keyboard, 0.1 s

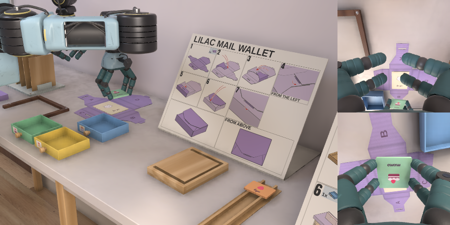R -164 445 1249, 1 100 0, -81 0 -58, 50, tips 19 -33 131, 19 34 131, -19 33 131, -19 -33 131. L -343 389 1409, 0 100 1, 72 0 70, 20, tips 19 18 109, 19 -18 109, -19 -18 109, -19 18 109. Base. Camera 521, 0 38 92, 100 0 0

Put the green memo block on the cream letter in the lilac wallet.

R> a6 f8 w10 q2 x15
